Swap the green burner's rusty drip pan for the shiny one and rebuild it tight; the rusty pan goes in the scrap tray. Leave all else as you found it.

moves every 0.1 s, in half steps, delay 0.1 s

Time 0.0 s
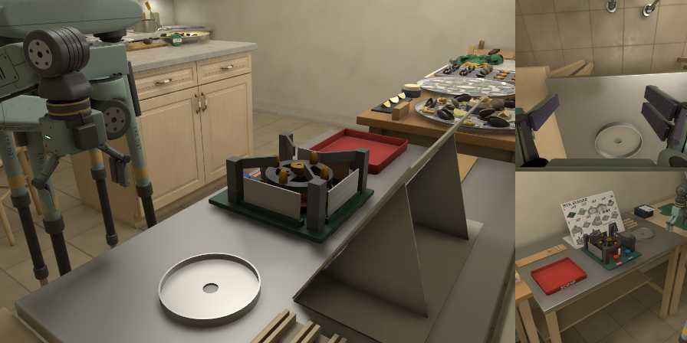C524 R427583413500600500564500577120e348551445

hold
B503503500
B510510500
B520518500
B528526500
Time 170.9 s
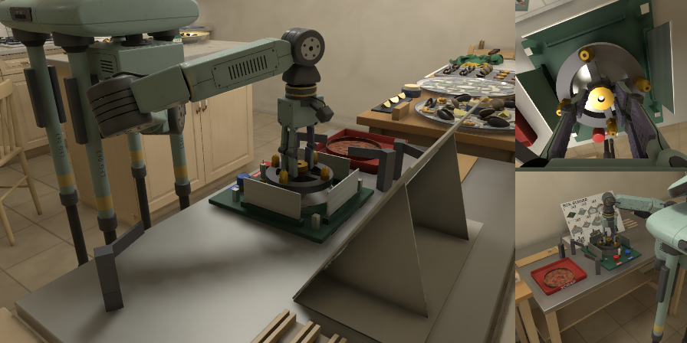C524 R524589461500600500425500433044e440549433

R500500500500392500500e500500500
R500500500500392500500e498500500
R500500500500390500500e500500500
R500500500500392500500e498494502
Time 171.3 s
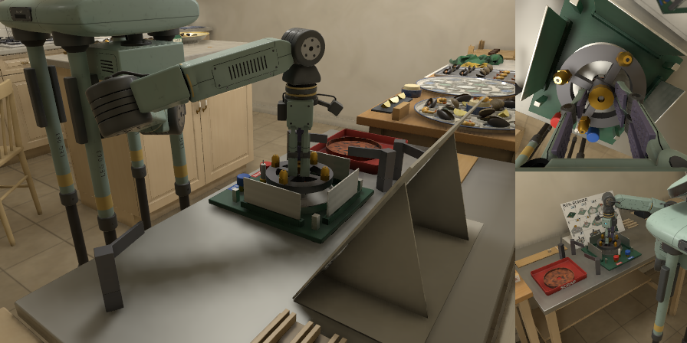C524 R524589461500600500497500400044e440549433

R500500500500392500500e500500500
R500500500500390500500e500500500
R500500500500390500500e500500500
R500500500500390500500e502508498
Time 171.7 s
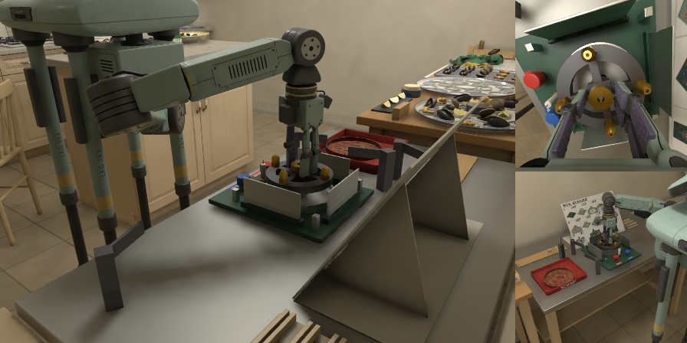C524 R524589461500600500570500429044e440548433

R500500500500390500500e502502500
R500500500500390500500e502502500
R500500500500392500500e500494502
R500500500500388500500e500500500
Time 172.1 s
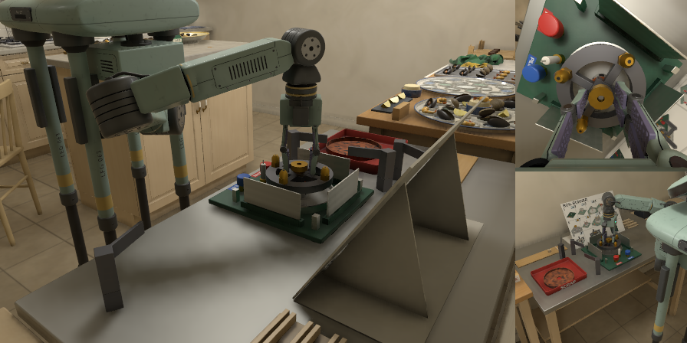C524 R524589461500600500600500502044e441549433

R500500498500390500500e500494502
R500500500500392500500e502502500
R500500500500392500500e500498500
R500502500500396500500
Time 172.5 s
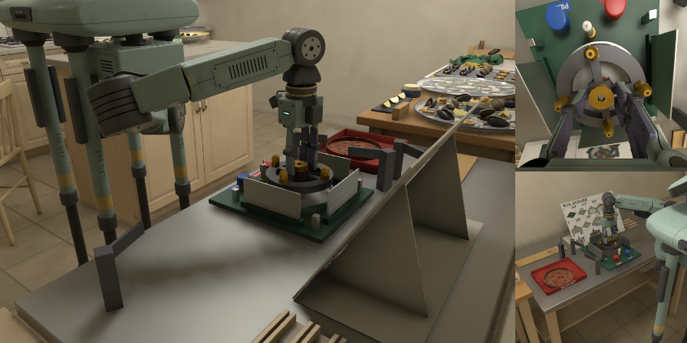C524 R524589461500600500567500575044e441548433

R500500500500436500500
R500500500500476500500
hold
R500500500500500500485
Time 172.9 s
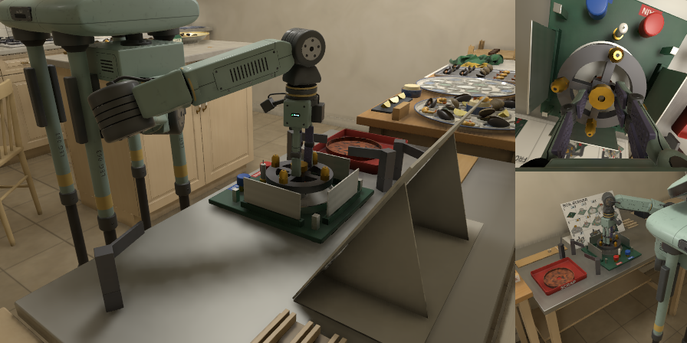C524 R524589461500600500533500594044e441551433

hold
hold
hold
hold
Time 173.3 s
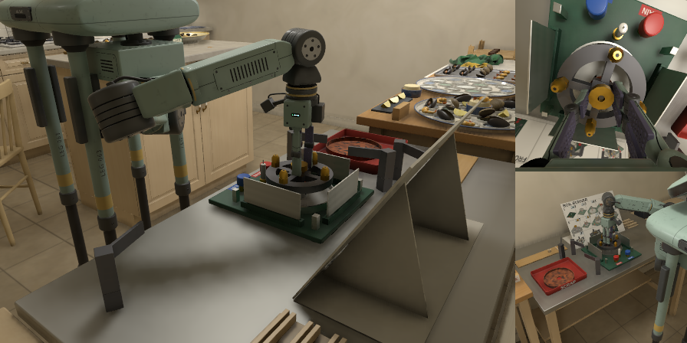C524 R524589461500600500533500594036e441551433

hold
hold
R498500500500500500490
hold
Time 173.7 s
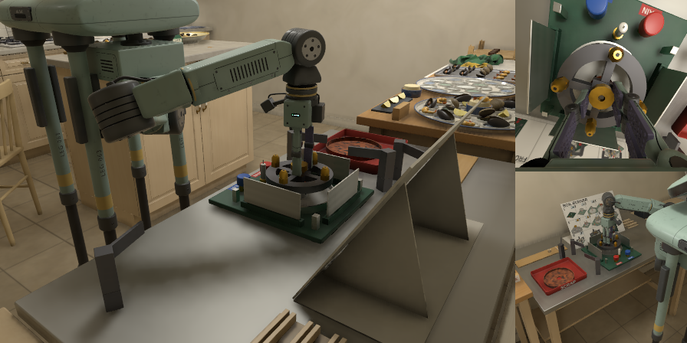C524 R524589461500600500533500594035e441551433

hold
hold
hold
R498500502500546500500e493474509
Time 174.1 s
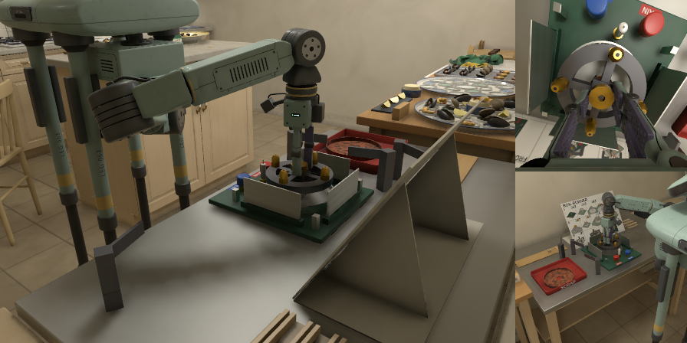C524 R524589461500600500533500594035e441551433

R498500502500590500500
R498500502500606500500
R500500502500608500500
R500500502500610500500e493472511
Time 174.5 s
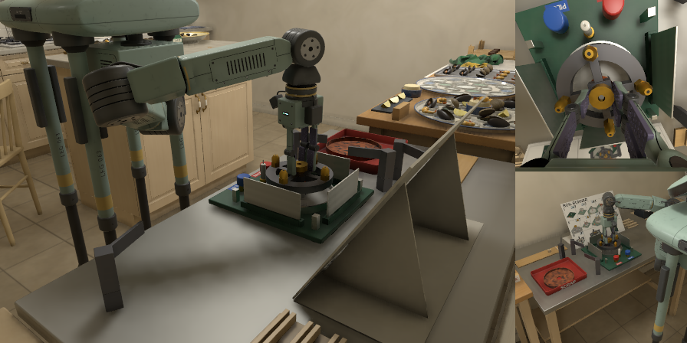C524 R524589461500600500582500557035e439544435

R500500502500610500500e497484506
R500500502500610500500e500496502
R500500502500610500500e500496502
R502500502500610500500e504506498
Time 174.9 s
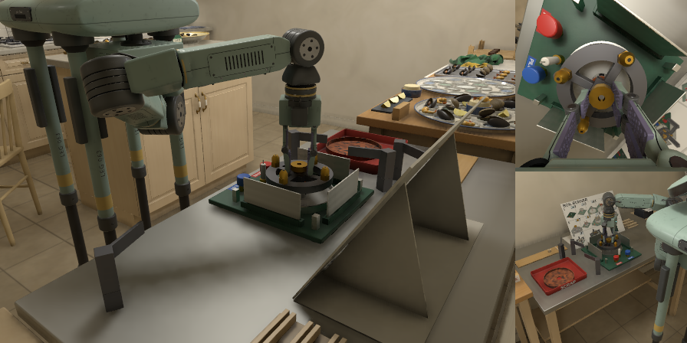C524 R524589461500600500598500479035e438540436

R502500502500612500500e502496502
R502500500500610500500e502502500
R502500500500608500500e500494502
R502500500500608500500e502500500
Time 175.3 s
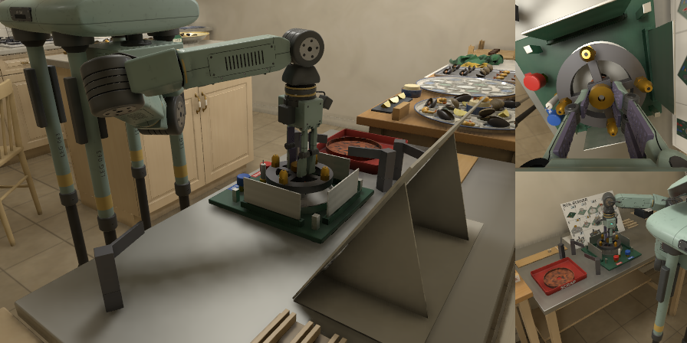C524 R524589461500600500552500414035e438540436

R502500500500610500500e502500500
R504500500500610500500e502506498
R502500498500608500500e500498500
R502500498500610500500e500500500
